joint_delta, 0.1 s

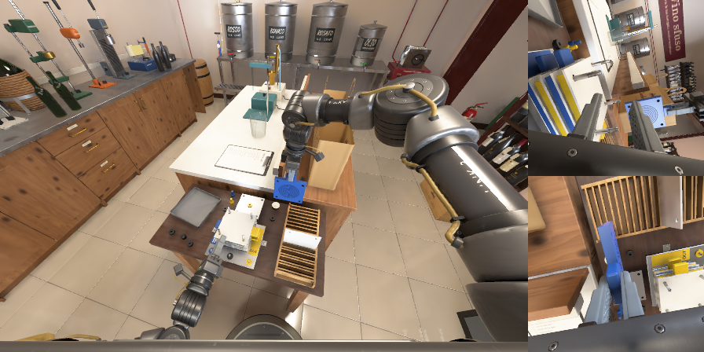R joints 101 5 -118 67 -69 21 78, 617 -106 1113, -1 0 -100, -97 25 1, 13. L joints 2 34 -78 111 63 -6 77, 412 159 983, 97 -25 -6, -6 -47 88, 36. Torso joints 918. Base. Head 0 46. Camera 132 1 1615, 70 0 -72, 0 -100 0

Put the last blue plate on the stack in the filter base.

R529438502481493533447487 L516505477551526485270500 B500500500 E500500
